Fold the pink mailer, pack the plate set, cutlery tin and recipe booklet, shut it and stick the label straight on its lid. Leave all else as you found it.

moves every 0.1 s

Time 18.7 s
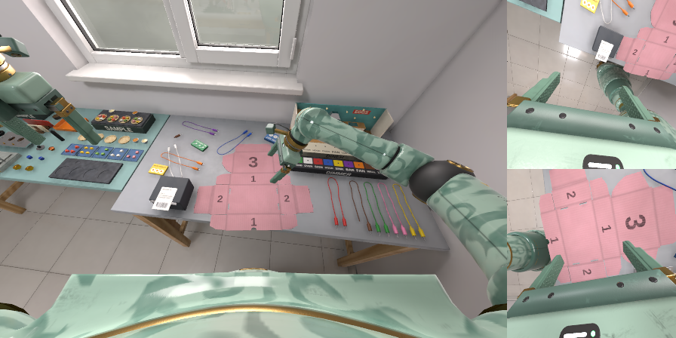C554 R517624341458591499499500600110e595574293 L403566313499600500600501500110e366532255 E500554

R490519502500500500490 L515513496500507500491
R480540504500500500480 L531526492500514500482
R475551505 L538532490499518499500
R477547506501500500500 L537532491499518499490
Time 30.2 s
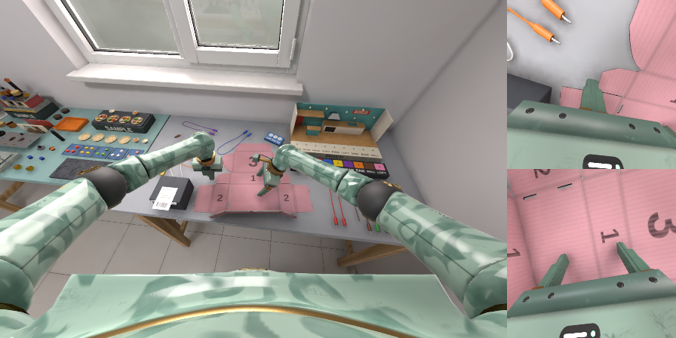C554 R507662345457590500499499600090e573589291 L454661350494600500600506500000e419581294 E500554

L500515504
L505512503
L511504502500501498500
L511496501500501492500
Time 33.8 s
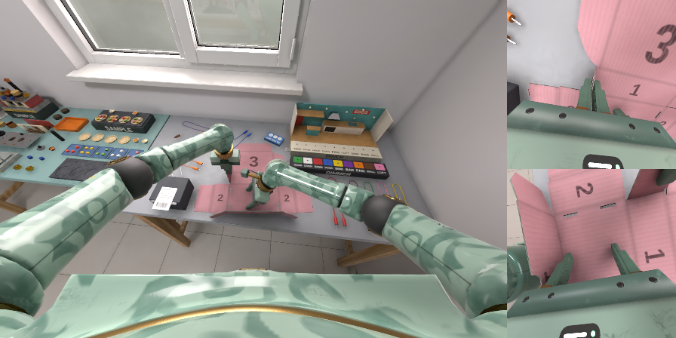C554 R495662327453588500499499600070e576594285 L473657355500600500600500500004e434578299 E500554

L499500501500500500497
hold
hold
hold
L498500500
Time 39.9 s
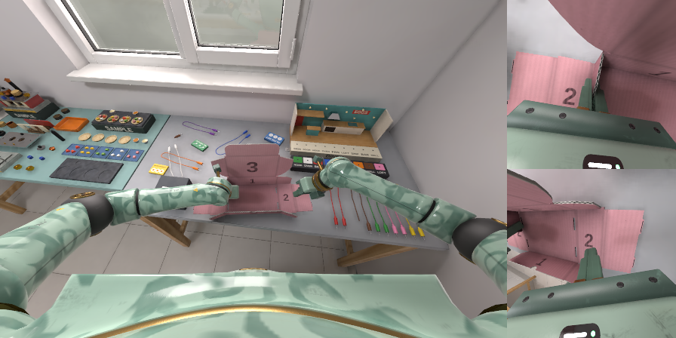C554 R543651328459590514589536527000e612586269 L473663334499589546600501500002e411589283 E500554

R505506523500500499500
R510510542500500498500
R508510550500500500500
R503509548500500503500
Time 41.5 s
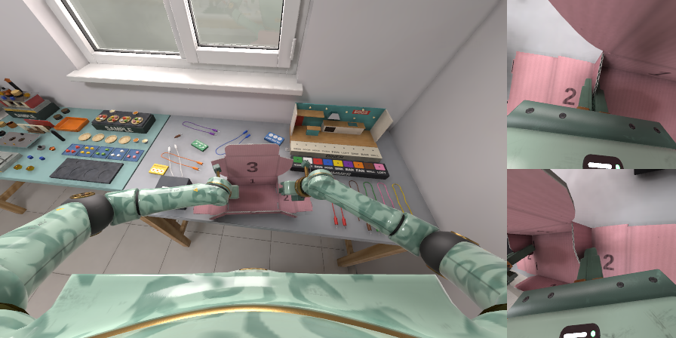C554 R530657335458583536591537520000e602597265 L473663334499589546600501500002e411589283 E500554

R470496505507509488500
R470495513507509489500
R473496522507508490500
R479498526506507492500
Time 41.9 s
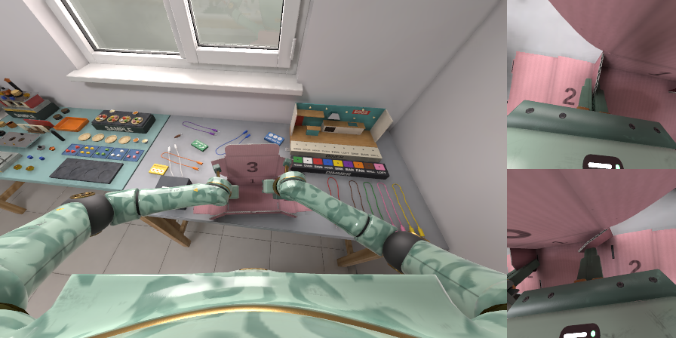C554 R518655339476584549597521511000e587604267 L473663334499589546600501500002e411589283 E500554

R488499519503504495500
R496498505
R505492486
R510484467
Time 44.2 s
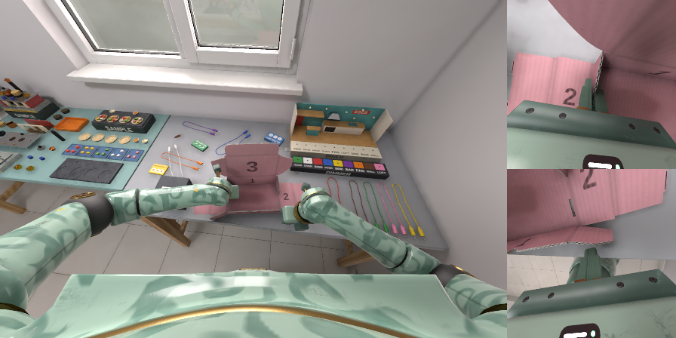C554 R534657303482597514598517504000e600604250 L473663334498588547600501501002e411590283 E500554

R499501503
hold
hold
R500500501
hold
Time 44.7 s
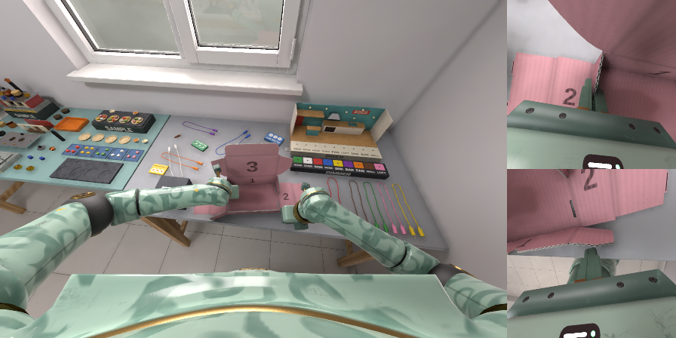C554 R534657303482597514598517505000e599604251 L473663334498588547600501501002e411590283 E500554

R506501507
R515503517
R518504526
R514503532499500500500
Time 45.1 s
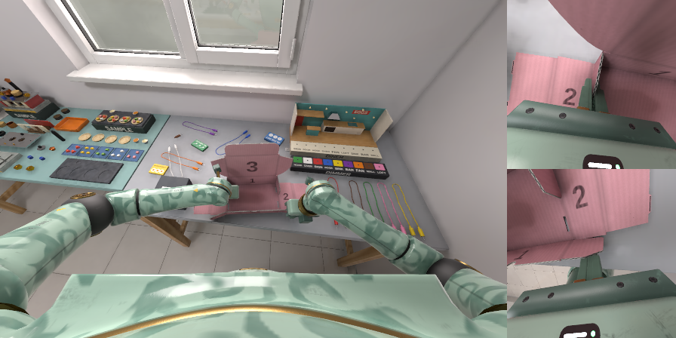C554 R539658310482598513598517505000e601602253 L473663334498588547600501501002e411590283 E500554

R505503535497500500500
R494502535496499500500
R485502531494499499500
R478503526492499499500
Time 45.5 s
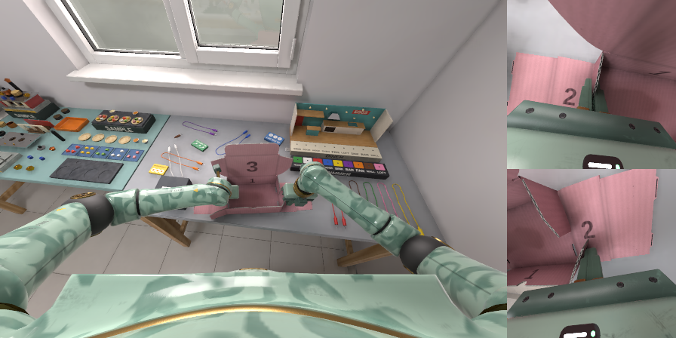C554 R536659323483598506598517504000e594602264 L473663334498588547600501501002e411590283 E500554

R471503518493500500500
R467502509495500500500
R467502499
R469502490499500499500
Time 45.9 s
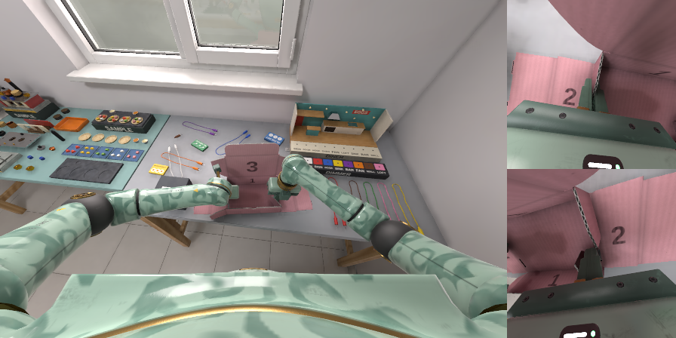C554 R523660325483599499598517503000e582602273 L473663334498588547600501501002e411590283 E500554

R474503483499500498500
R481503480498500498500
R491494490497500498500
R501477509498500498500
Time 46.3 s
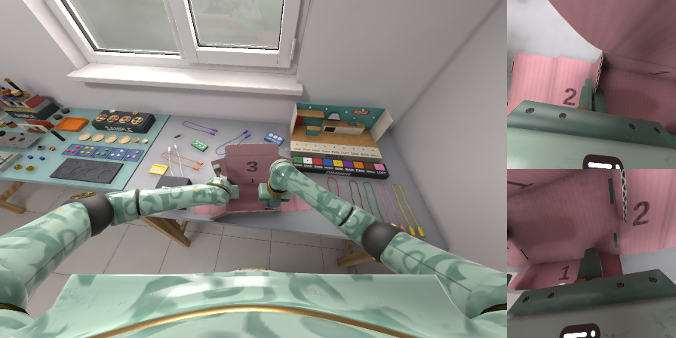C554 R516660319486599497599514503000e577604272 L473663334498588547600501501002e411590283 E500554

R509466519502500496500
R515466513506500493500
R519474503507500491500
R524484498506500491500
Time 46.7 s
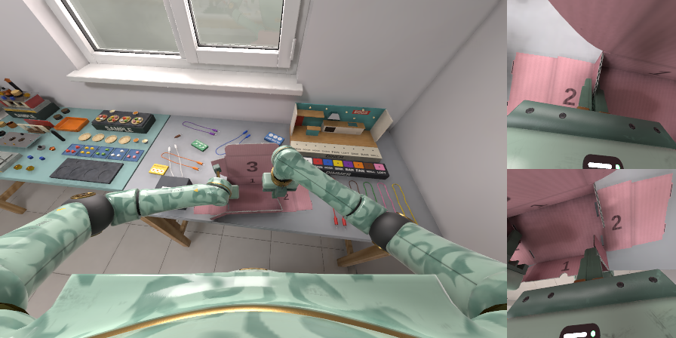C554 R523645323496600505600504503000e580600277 L473663334498588547600501501002e411590283 E500554

R522496499504500494500
R515509503
R508516508
R503516512
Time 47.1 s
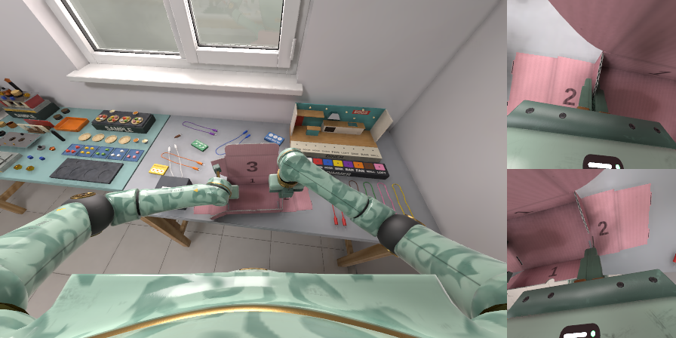C554 R529648325499600508600500503000e584599275 L473663334498588547600501501002e411590283 E500554

R506508510
R517495506
R531491505499500501500
R542498507498500504500
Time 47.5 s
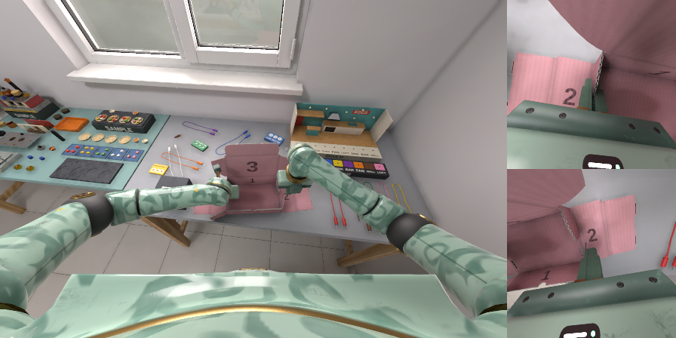C554 R538646328498600507600501503000e589598275 L473663334498588547600501501002e411590283 E500554

R548509508497500505500e529495485
R549514509497499504500
R544516508498498501500
R536518508498496498500
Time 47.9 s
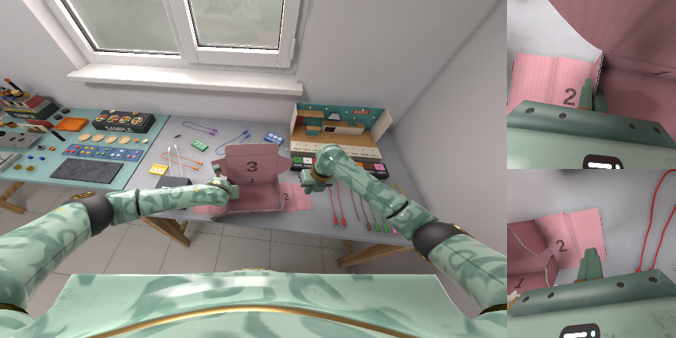C554 R555651330494600504600506505000e600595270 L473663334498588547600501501002e411590283 E500554

R528521507498493494500
R522524506498490491500
R514519504498492491500
R506509502499496495500
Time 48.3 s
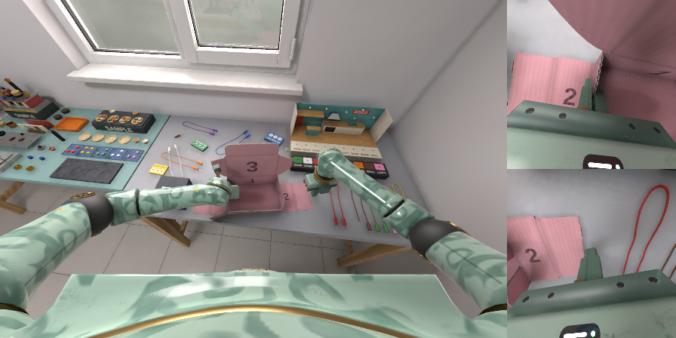C554 R565660332505600500598495517000e599595271 L473663334498588547600501501002e411590283 E500554

hold
R500501501
hold
hold
hold
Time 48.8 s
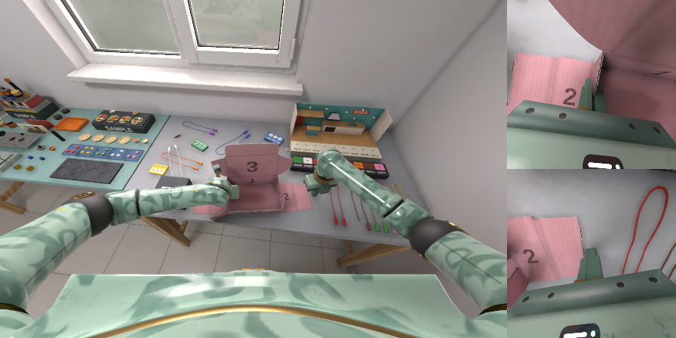C554 R565660332505600500598495517000e599595271 L473663334498588547600501501002e411590283 E500554

R499507503500499500500
R498513506500498500500
R495511505
R491503502501499501500
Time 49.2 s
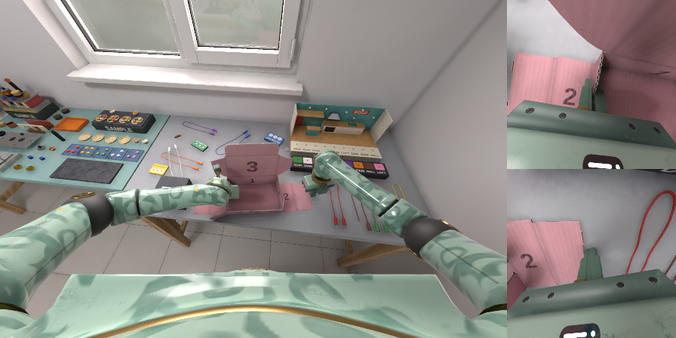C554 R565663334506600500598494519000e596596272 L473663334498588547600501501002e411590283 E500554

R492497501507500503500
R495490501513500506500
R494484501516501508500
R493483500515501509500
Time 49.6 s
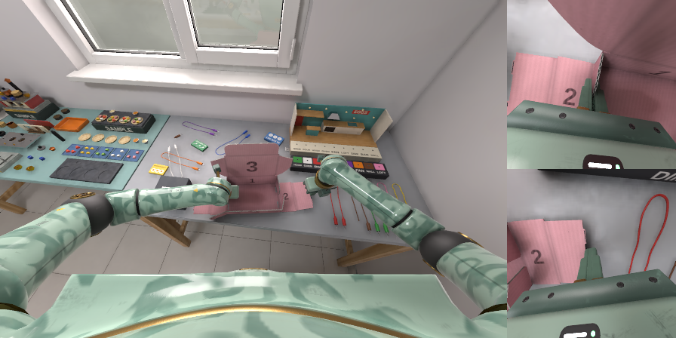C554 R563659334498598519598498518000e602596266 L473663335498588547600501501002e411590283 E500554

R492485500513502511500
R491486501510503514500
R489485501507504516500
R488484500503504518500
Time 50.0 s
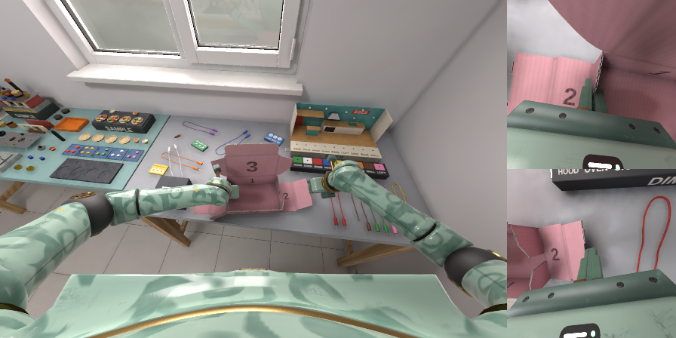C554 R560652334481593532598515514000e609595257 L473663335498588547600501501002e411590283 E500554

R487483500500503518500
R485482501497502518500
R482480501495499518500
R481480503495497518510
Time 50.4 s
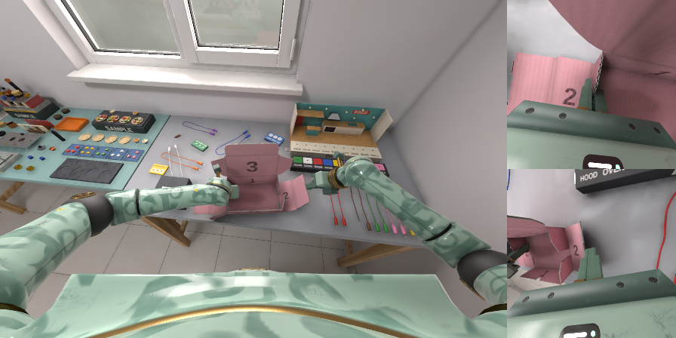C554 R555646333462588529592536511000e613593256 L473663335498588547600501501002e411590283 E500554

R480483503494496518506
R478487503493496517514
R471493503493496516500
R463499503493496514535
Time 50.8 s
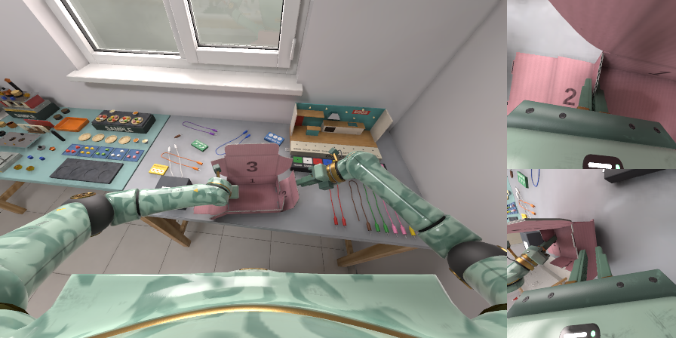C554 R544640334438577517578561511031e610593259 L473663334498588547600501501002e411590283 E500554

R461506503494497511500
R463512503497498507524
R467515503500500501500
R473514503502501495494
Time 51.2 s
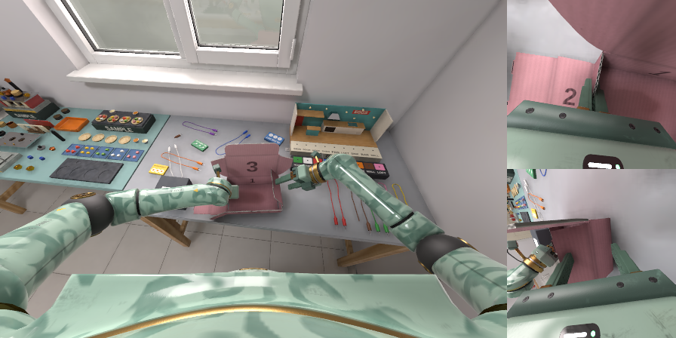C554 R529645335432572513574567511070e601598264 L473663334498588547600501501002e411590283 E500554

R481511502503502488500
R488508502504503484487e489504505
R494506501504504483500e490504505
R497506500504503482495
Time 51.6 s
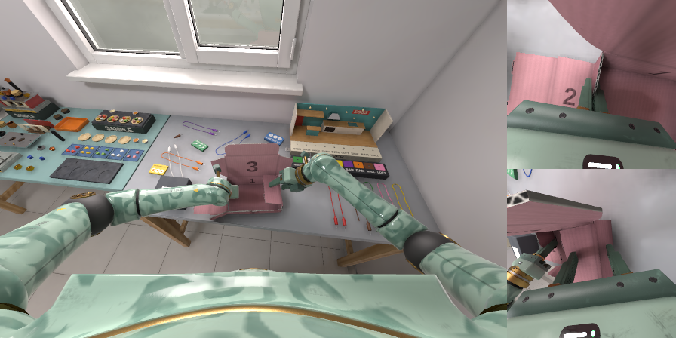C554 R524647335450584520586549511049e596600266 L473663335498588547600501501002e411590283 E500554

R499506500504503482500
R501507500504503482495
R501509501505503482500
R503513503506503482496
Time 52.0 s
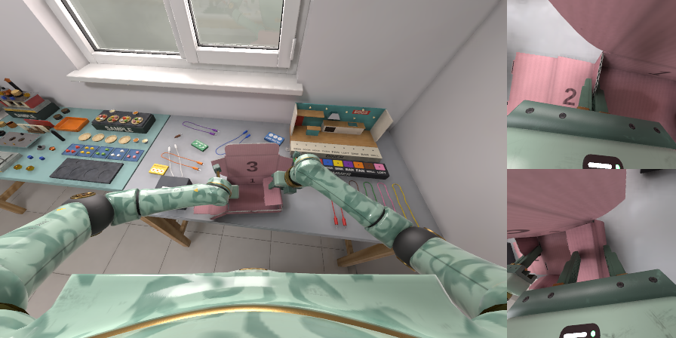C554 R524649335470591527595529509044e592601269 L473663335498588547600501501002e411590283 E500554

R502518505508504483500
R502522506509504483500
R505527507510504484497
R509532509511503486490
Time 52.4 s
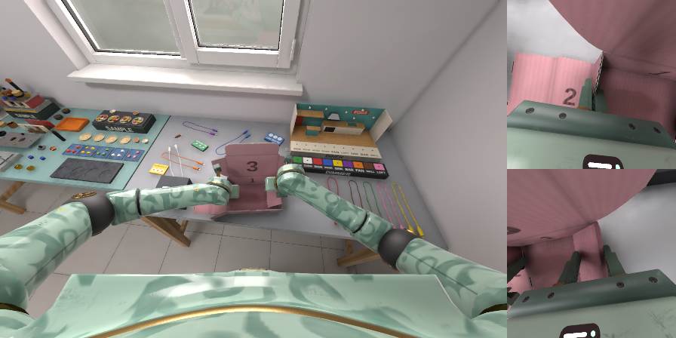C554 R524653337492590544600506506041e585604270 L473663336498588547600501501002e412590285 E500554

R501500502497499502490 L500502503
R500502504497499501500
L501502503500500500500
hold
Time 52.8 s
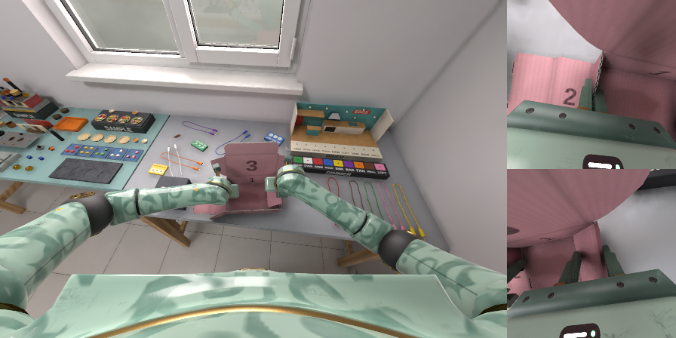C554 R523652336491590543600508506040e584604267 L473662334498588547600502501002e411589282 E500554

R500503499500500498500
hold
hold
R500503499500500499504
L501501500499501500500
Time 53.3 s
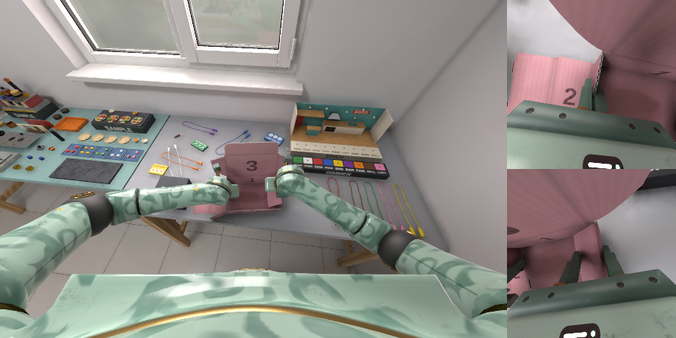C554 R523652337491590543600507506040e584604267 L473663335498588547600502501002e411589283 E500554

L501499500494501500500
L501497501489501499500
L501496501488501499500
R500503499499499499500 L502496501489501499516
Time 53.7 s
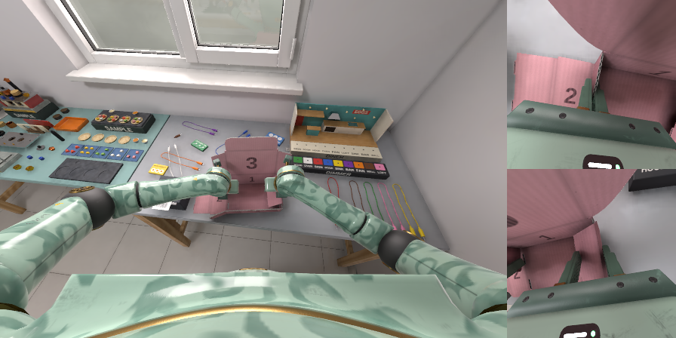C554 R523652337491590544600507505040e584604267 L472662335499594535600501501002e412587286 E500554

L502496501
L501492500497501500515
R501503499500500499504 L500481495493504501500
L500470491489507501513
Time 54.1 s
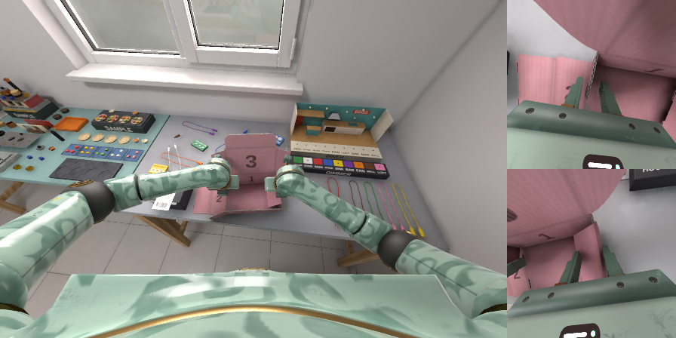C554 R523652337491590543600507506039e584604267 L473657334499597525600501498031e412584288 E500554

L500470488490512502500
L501476487494516503514
L501480487497518503500
L501483487498519503508
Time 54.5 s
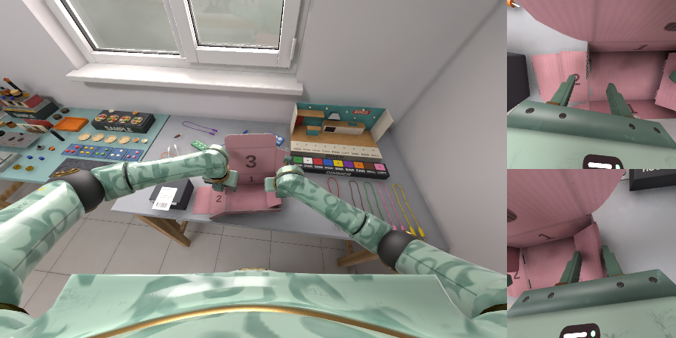C554 R523652336491590543600507505038e584604267 L473647330500599516598503480058e409578291 E500554

R501503500499499499500 L501488489498519503500
L501492491498519503508
R501503500499500499507 L501495493499519503500
L500498494499519503508e499494503
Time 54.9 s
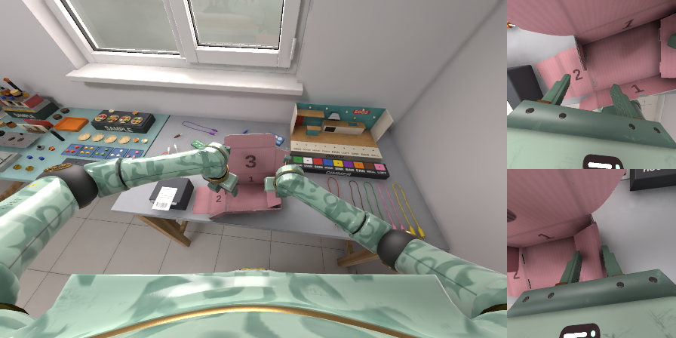C554 R523652337491590543600507506038e584604267 L474642325500599513587506451074e408576292 E500554

R502503499500500499500 L500499495500519503500
L501499495500519503508
L501499495500519503500
L501499495499519502508
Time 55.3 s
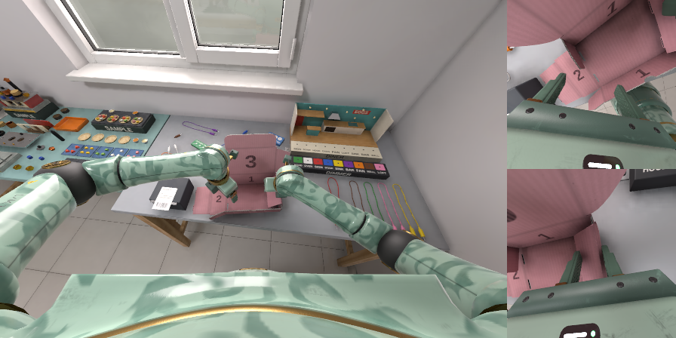C554 R523652336491590543600507506037e584604267 L474642323500599513569510429090e408574293 E500554

L500499495499519502500
L500499494500519503506
L501501494500519503500
L501503495500519502500
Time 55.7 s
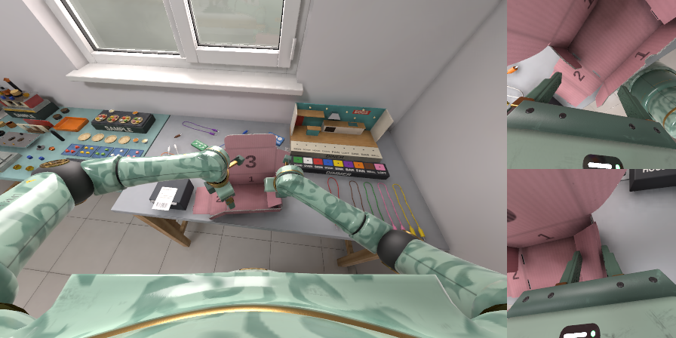C554 R523652337492590543600506506037e584604267 L474642321499599512546511412104e407574293 E500554

L501506496500519502500
L500508496500519503504
L501510496500519503500
L501510497500517502500
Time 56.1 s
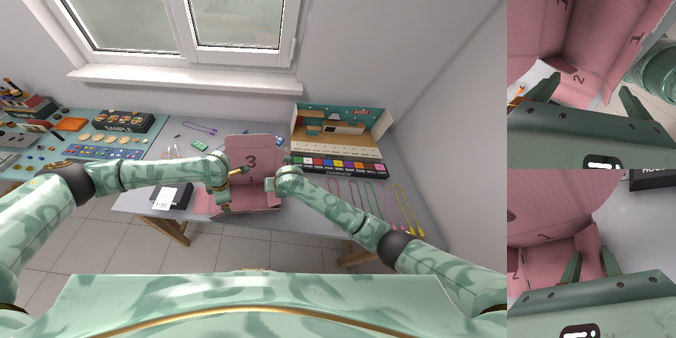C554 R523652336492590543600506506037e584604267 L475644319499599512523512403108e408575292 E500554

L500507499500510501500
hold
L500500500500501500500
hold
